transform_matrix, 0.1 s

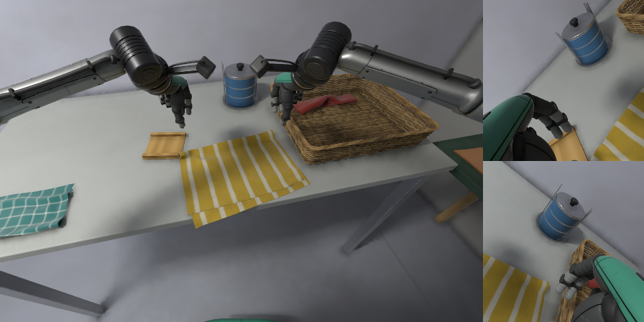R 582 -102 171, 3 0 -100, 99 15 3, 35, tips 15 22 125, 24 72 126, 6 72 125, -10 40 66, -22 39 59. L 574 146 169, 3 1 -100, -100 0 -3, 35, tips 15 -22 125, 24 -72 125, 6 -72 125, -10 -40 66, -21 -39 59. Base. Head 0 42. Camera 127 -1 495, 67 0 -74, 0 -100 0
right matrix: -0.149 0.988 0.030 0.582 0.989 0.149 0.003 -0.102 -0.001 0.030 -1.000 0.171; gripper: 0.035; thumb: 0.015 0.022 0.125; index: 0.024 0.072 0.126; middle: 0.006 0.072 0.125; ring: -0.010 0.040 0.066; little: -0.022 0.039 0.059
left matrix: 0.005 -0.999 0.032 0.574 -1.000 -0.005 0.012 0.146 -0.012 -0.033 -0.999 0.169; gripper: 0.035; thumb: 0.015 -0.022 0.125; index: 0.024 -0.072 0.125; middle: 0.006 -0.072 0.125; ring: -0.010 -0.040 0.066; little: -0.021 -0.039 0.059
base: 0.000 0.000 0.000
head: 0.000 0.733

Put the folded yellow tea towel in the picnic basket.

right matrix: -0.149 0.988 0.030 0.583 0.989 0.149 0.002 -0.101 -0.002 0.030 -1.000 0.171; middle: 0.006 0.073 0.125; ring: -0.010 0.041 0.066; little: -0.021 0.040 0.059
left matrix: 0.005 -0.999 0.032 0.574 -1.000 -0.005 0.011 0.147 -0.011 -0.032 -0.999 0.169; middle: 0.006 -0.072 0.126
base: -0.004 0.047 -0.091
head: 0.001 0.735
